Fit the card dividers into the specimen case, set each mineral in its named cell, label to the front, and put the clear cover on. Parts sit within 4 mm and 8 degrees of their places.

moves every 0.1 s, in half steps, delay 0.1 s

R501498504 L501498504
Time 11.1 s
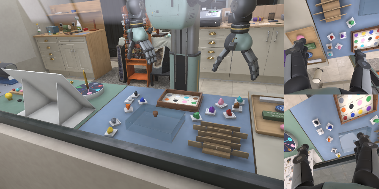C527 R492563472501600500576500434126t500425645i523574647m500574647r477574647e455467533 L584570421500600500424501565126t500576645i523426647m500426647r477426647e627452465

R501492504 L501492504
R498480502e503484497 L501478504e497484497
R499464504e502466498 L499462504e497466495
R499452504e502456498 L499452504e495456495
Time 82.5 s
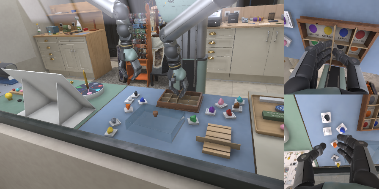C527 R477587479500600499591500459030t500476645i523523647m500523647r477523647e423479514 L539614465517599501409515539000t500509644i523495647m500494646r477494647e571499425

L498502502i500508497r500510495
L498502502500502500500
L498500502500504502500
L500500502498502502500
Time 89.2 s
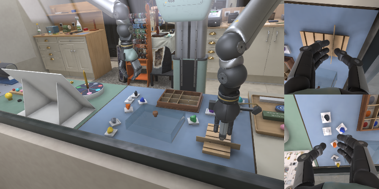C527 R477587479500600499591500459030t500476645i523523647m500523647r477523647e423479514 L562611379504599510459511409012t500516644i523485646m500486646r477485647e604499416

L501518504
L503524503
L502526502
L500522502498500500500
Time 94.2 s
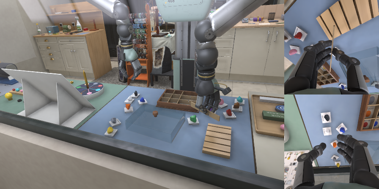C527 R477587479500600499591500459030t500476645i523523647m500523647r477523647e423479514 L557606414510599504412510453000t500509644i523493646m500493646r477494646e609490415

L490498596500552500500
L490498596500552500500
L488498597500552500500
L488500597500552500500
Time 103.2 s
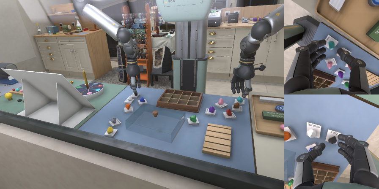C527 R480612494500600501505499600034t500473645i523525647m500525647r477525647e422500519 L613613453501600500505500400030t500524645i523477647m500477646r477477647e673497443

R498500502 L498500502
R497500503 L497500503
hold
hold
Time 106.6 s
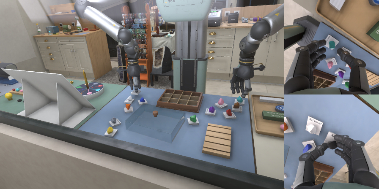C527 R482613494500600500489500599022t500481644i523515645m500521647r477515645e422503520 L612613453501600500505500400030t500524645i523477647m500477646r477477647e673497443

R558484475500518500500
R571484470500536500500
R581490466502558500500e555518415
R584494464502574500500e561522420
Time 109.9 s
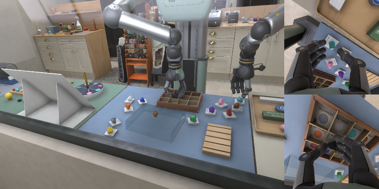C527 R534616472502600499599498510022t500480644i523515645m500521646r477515645e466514476 L612613453501600500505500400030t500524645i523477647m500477646r477477647e673497443

Rt500502499m500496499 L500506502
Rt500500499m500501500 L500514502
Rt500499500i500501500r500501500 L498522500498502502500e501516506
Rt500499500m500501500 L498528500e499520506
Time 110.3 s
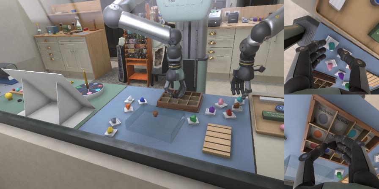C527 R534616472502600499599498510024t500480644i523515645m500522647r477515645e466514476 L612615453501600500505500400030t500524645i523477647m500477646r477477647e672498442

R498490502t500499500i500502500r500502500 L500524502500500500500
R496482499i500501500r500501500 L498514502t500498500i500502500m500501500r500502500
R482476492t500496501i500506501m500503500r500506501 Lt500495500i500505500m500505500r500506500
R464472485i500506501m500502500r500506501 Lt500491500i500509500m500508500r500509500
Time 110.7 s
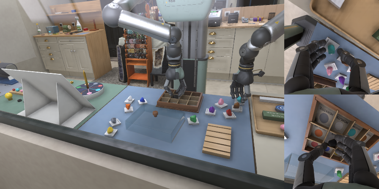C527 R534613471502600499599498510026t500479644i523516645m500522647r477516645e466513476 L613620453500600500504500400029t500524645i523478647m500477646r477478647e672501443

R441474472500498500500t500496501i500506501m500501500r500506501 Lt500490500i500511500m500511500r500506500
R420482460i500504501r500504501 Lt500495500i500505500m500505500r500506500
R403492449500498502500 Lt500499500m500501500r500502500
R397498446500496502500e445466530 Lt500496498i500500499m500502498r500502499
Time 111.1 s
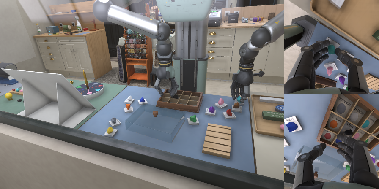C527 R519609463502600499599498511031t500475645i523523646m500524647r477523646e456506479 L612620453500600500504500400017t500518646i523487647m500483647r477486647e672501443

R392498445 Lt500493497i500502499m500504498r500502499
R392498443500498500500 Lt500491496i500503498m500506498r500503498
R392498443500496500500
R390498446500496502500 Li500502499m500507498r500502499
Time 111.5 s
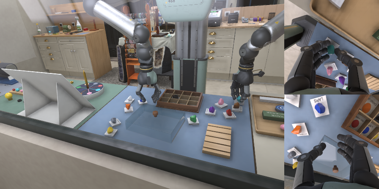C527 R496609450501600500599499514031t500475645i523523647m500524647r477523647e444500487 L612620453500600500504500400015t500516644i523488645m500482647r477488645e672501443

R390498444e484480512 Lm500508498
R397500446500498502500 Lt500494498
R399502450 L500496502
R408504454498498500500 L500490502
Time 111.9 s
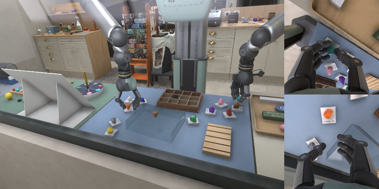C527 R473609438500600500599500516031t500475645i523523647m500524647r477523647e440496490 L612620453500600500504500400015t500515644i523490645m500482647r477490645e672501443

R425510463 L498482502
R443512473498498502500 L498478502
R466510485 L500480502
R482506492 L500486502
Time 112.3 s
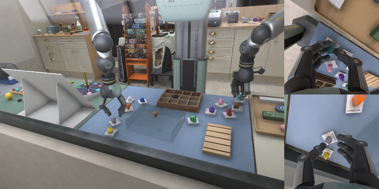C527 R458612430500600500598500517031t500475645i523523647m500524647r477523647e441497489 L612616453500600500504500400015t500515644i523490645m500482647r477490645e673500444

R493504497 L500492502
R498500500500500500500
Lm500510496
hold
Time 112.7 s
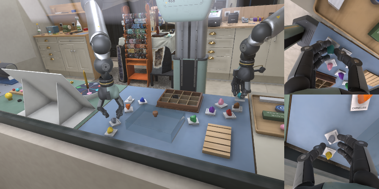C527 R456612429500600500598500517031t500475645i523523647m500524647r477523647e442498489 L612615453500600500504500400015t500515644i523490645m500482647r477490645e674499444

L498498502
L495494505
L489488506
L478480511
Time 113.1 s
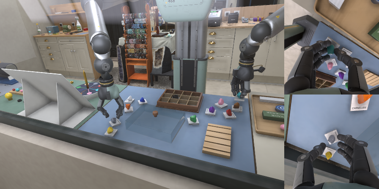C527 R456612429500600500598500517031t500475645i523523647m500524647r477523647e442498489 L612614453500600500504500400015t500515644i523490645m500482647r477490645e674499444

L463476516
L443476522502498500500
L426482528504498499500
L415490532506496499500e388528428
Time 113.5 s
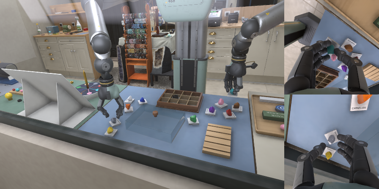C527 R456612429500600500598500517031t500475645i523523647m500524647r477523647e442498489 L602610457500600501505501400015t500515644i523490645m500482647r477490645e667501438

L406494536506496499500
R499500504 L404498537505496497500
L402498539506496499500
L404498539506496499500
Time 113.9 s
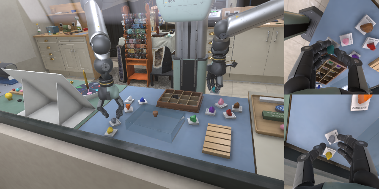C527 R456613429500600500598500517031t500475645i523523647m500524647r477523647e442498489 L581609464501600505508505400015t500515644i523490645m500482647r477490645e640509423

L404498539506496499500e379520481
L409500536506496501500e388512493
L417502532504496501500e392492494
L434502526504498499500e414490498
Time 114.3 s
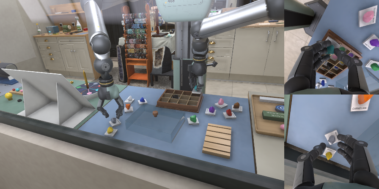C527 R456613429500600500598500517031t500475645i523523647m500524647r477523647e442498489 L561609471501600509511509401015t500515644i523490645m500482647r477490645e614513419

L449502519t500496499e440500505
L470504513e470506504
L485504507
hold
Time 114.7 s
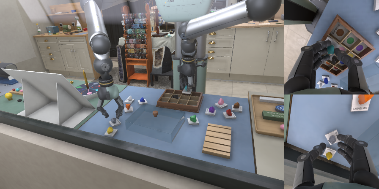C527 R456613429500600500598500517031t500475645i523523647m500524647r477523647e442498489 L551610475502599510511510401015t500515645i523490645m500482647r477490645e599513420

hold
hold
hold
hold
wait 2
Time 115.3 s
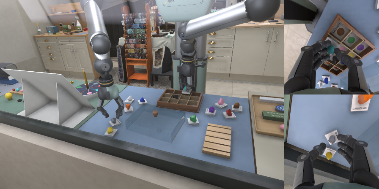C527 R456613429500600500598500517031t500475645i523523647m500524647r477523647e442498489 L550610475502599510511510401015t500515645i523490645m500482647r477490645e598513420

hold
L502502502
L504504501498500500500
L504508501
L502512502497500503500
L500514502494500501500
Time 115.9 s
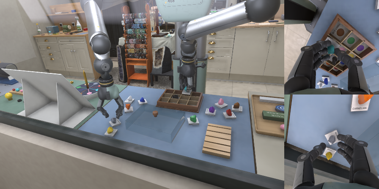C527 R456613429500600500598500517031t500475645i523523647m500524647r477523647e442498489 L551612475502600509511509401015t500516645i523490645m500482647r477490645e598514420

L500514502494500499500
L501516506490500500500
L502518508487500499500
L501514506489500498500
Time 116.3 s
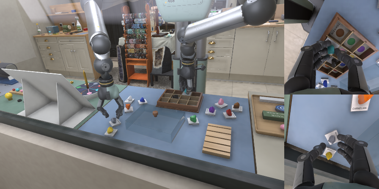C527 R456613429500600500598500517031t500475645i523523647m500524647r477523647e442498489 L551615475501600504511504401015t500516645i523490645m500482647r477490645e595517422

L501506504492500500500
L503504503
hold
L502504500500500500500
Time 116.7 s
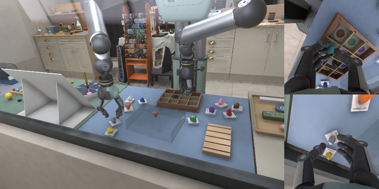C527 R456613429500600500598500517031t500475645i523523647m500524647r477523647e442498489 L550617476502600498511497401015t500515644i523490645m500482647r477490645e591519424

hold
hold
R500504502 Lt500497499m500508497
R501512504500502500500 Lt500499500m500503499
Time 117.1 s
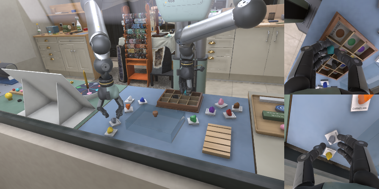C527 R456613429500600500598500517031t500475645i523523647m500524647r477523647e442498489 L550617475501600497511497401015t500515644i523490645m500482647r477490645e590519424

R501522506 Lt500501500m500499500
R501526504 Li500499500r500499500
R500522502 Lt500502500i500498500r500498500
R500514502t500502500i500498500m500498500r500498500 L502502502m500500499
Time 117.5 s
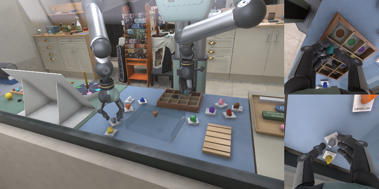C527 R456617429500600500599500517031t500475645i523523647m500524647r477523647e443501488 L550617475502600497511497401017t500515644i523490645m500480647r477490645e590519424

Rt500505500i500495500m500495500r500495500 L502494502t500505501i500496500m500498500r500496500e495488497
Rt500505500i500491500m500491500r500491500 L502486500502502500500t500504501i500498500m500499500r500498500e492474491
Rt500505500i500495500m500495500r500495500 L499478488500510500500t500506501i500494501m500496500r500494501
Rt500505500i500495500m500495500r500495500 L500472473500520500500t500506501i500492501m500496500r500492501
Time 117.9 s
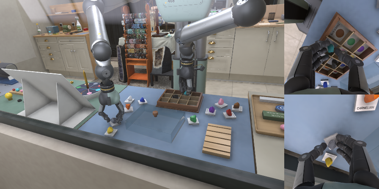C527 R456619429500600500599500517024t500478645i523519647m500520647r477519647e443503488 L550616475502600498511497401021t500518644i523487645m500479647r477486645e589516423

Rt500503499i500500499m500499499r500500499 L499474449500536502500i500492501m500498499r500492501
Rt500505498i500499499m500497499r500499499 L497480427502550502500t500504500
Rt500508497i500498499m500494498r500498499 L495490409502562502500i500497501m500501500r500497501
L494496397500570502500
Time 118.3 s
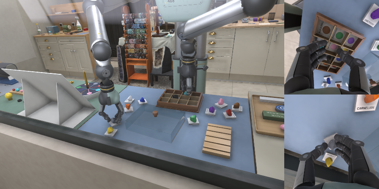C527 R456619429500600500599500516021t500481645i523516646m500519647r477516646e443503488 L550611465501600498485498401029t500523645i523479646m500476646r477479646e595508419

Ri500497500m500492498r500497500 L496500395500574502500e540456487
L494500397500574502500e529456490
R503494503t500506498i500498500r500498500 L492500397500570502500e519460492
R503490503i500498499m500491497r500498499 L493502401500564500500
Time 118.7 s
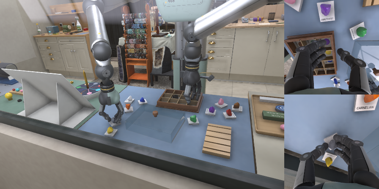C527 R456619429500600500599500517019t500482644i523513646m500519647r477513646e443502488 L549611442500600499437499423030t500525645i523477647m500477647r477477647e604498416

R500482502t500507498m500490497 L495506419500550500500
R500476502 L497506439500534500500
R500478502 L500506463500518500500
R502486502 L500506480
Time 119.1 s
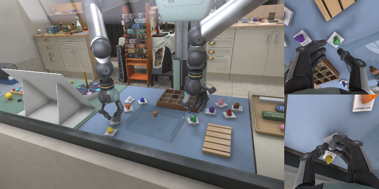C527 R456616429500600500599500516019t500483644i523511645m500520647r477511645e442501489 L547612423500600501413501451030t500525645i523477647m500477647r477477647e605494415

R502492502
hold
L500498502
hold
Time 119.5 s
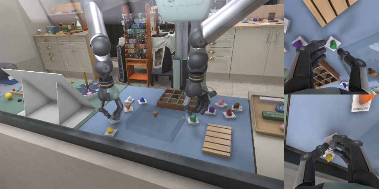C527 R456614429500600500599500516019t500483644i523511645m500520647r477511645e442500489 L547613420500600501411500454030t500525645i523477647m500477647r477477647e605494415

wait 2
R505492505e505492493
R508484509
R515474513
R525468521
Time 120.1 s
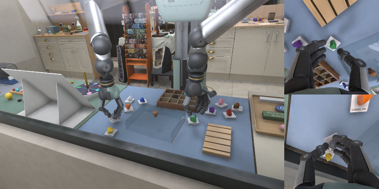C527 R456613430500600500599500517019t500483644i523511645m500520647r477511645e441498489 L547613420500600501411500454030t500525645i523477647m500477647r477477647e605494415

R535466531500496498500
R548470541502492498500t500505498m500489496
R560478551502486498500
R572488558502482498500
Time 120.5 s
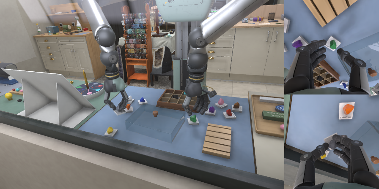C527 R464606436501600500598499519019t500483644i523511645m500520647r477511645e437494493 L547613420500600501411500454030t500525645i523477647m500477647r477477647e605494415

R579494565501478496500
R581498564501476496500e500500500
R582500566503476495500e507502492
R586498568503476495500e512506487
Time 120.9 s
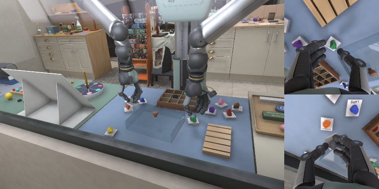C527 R480605449503600500594497535019t500483644i523511645m500519647r477511645e436493495 L547613420500600501411500454030t500525645i523477647m500477647r477477647e605494415

R584498568503476495500e515512485
R582500566503476495500e520512479
R584500566503476495500
R581498564503476495500
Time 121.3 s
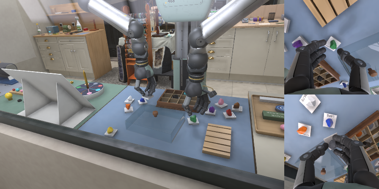C527 R498605464506600503585493551019t500483644i523511645m500519647r477511645e439495491 L547613420500600501411500454030t500525645i523477647m500477647r477477647e605494415

R581500564503476495500
R579502563503478497500
R569506555502484498500
R557510547502488498500
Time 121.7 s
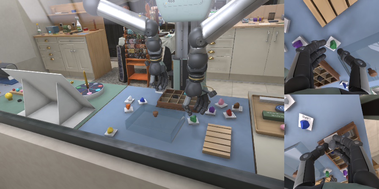C527 R516605478508599507575490566019t500483644i523511645m500519647r477511645e447500485 L547613420500600501411500454030t500525645i523477647m500477647r477477647e605494415

R542514536e535520480
R530516526500496500500
R518514519
R511508512
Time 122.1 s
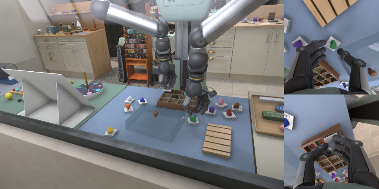C527 R526608486508599508571489570019t500483644i523511645m500519647r477511645e454505480 L547613420500600501411500454030t500525645i523477647m500477647r477477647e605494415

R505502505
hold
hold
hold
R500502502
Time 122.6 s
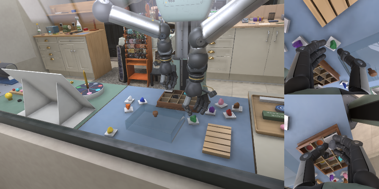C527 R527610487508599508570489570019t500483644i523511645m500519647r477511645e456507480 L547613420500600501411500454030t500525645i523477647m500477647r477477647e605494415

R500504502
R500508502
R501510504498500500500
R501512504497500503500
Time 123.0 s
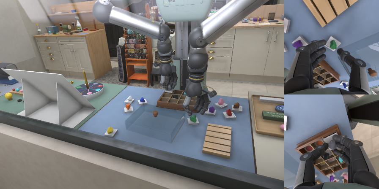C527 R527611487508599508571489570019t500483644i523511645m500519647r477511645e456507480 L547613420500600501411500454030t500525645i523477647m500477647r477477647e605494415

R500512502497500503500
R503514503495500505500
R503514503493500506500
R503510503495500505500
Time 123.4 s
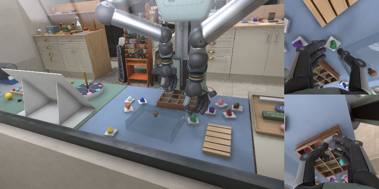C527 R528614488505600505571493570019t500483644i523511645m500519647r477511645e458510479 L547613420500600501411500454030t500525645i523477647m500477647r477477647e605494415

R501506504497500505500t500505499m500488496
hold
hold
hold
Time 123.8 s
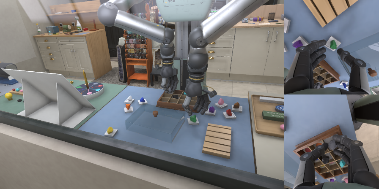C527 R528616488502600502571497570019t500482645i523511645m500519647r477511645e461511478 L547613420500600501411500454030t500525645i523477647m500477647r477477647e605494415

Rt500504499m500492497 L498506500
R500500502t500501500m500497499 L498514500
Rt500499500m500501500 L498522498498502500500
Ri500501500r500501500 L497526497
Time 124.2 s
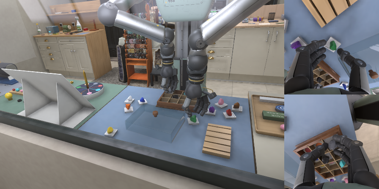C527 R528616488502600502571497570020t500482645i523511645m500520647r477511645e461511478 L547615420500600501411500454030t500525645i523477647m500477647r477477647e604495415

Rt500498500i500502500r500502500 L498522498
Rt500498500m500501500 L500514502t500499500i500502500m500502500r500502500
R498492502t500496500i500503500m500502499r500503500 Lt500495500i500505500m500505500r500506500
R496484501500496500500t500497500i500501500m500501499r500501500 L500500502t500492500i500508500m500508500r500509500
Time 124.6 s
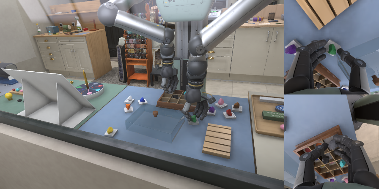C527 R528616488502600503571497570023t500481644i523513645m500522647r477513645e461511478 L547619419500600500411500454029t500524645i523478647m500478647r477478647e603498416

R487476497500486500500t500495500i500505500m500503499r500505500 Lt500490500i500505500m500505500r500505500
R474472491498472500500t500495500i500508501m500503500r500508501 Lt500496500i500505500m500505500r500506500
R452474484498452500500i500509501m500502500r500509501 Lt500500499i500501500m500501500r500501500
R433482475500432500500i500506501r500506501 Lt500498498i500501499m500504498r500502499
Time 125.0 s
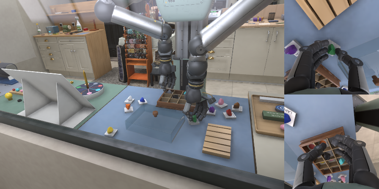C527 R524610486502600502559497581031t500476645i523519645m500524647r477519645e458507478 L547619419500600500411500454018t500518645i523485647m500482647r477485647e603498416

R418490470500418500500i500504501r500504501e447446528 Lt500494498i500502499m500505498r500503499
R412496470498412500500m500499500e447446532 L498498502t500492497i500503498m500505498r500503498
R411500468498412500500e441472547 Li500503499
R418504470498420500500e440492556 Lm500506498r500502499
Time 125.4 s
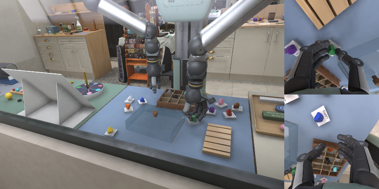C527 R505609479501600501501499600032t500474645i523524646m500524647r477524646e447495484 L547619419500600500411500454017t500517644i523487645m500482647r477488645e603498416

R429510476498436500500e454506551 Lt500495498m500507498
R445514481498454500500e468512540 Lt500495499m500508498
R467514489500474500500e482508522 L502494502
R484510493e495504507 L502488502
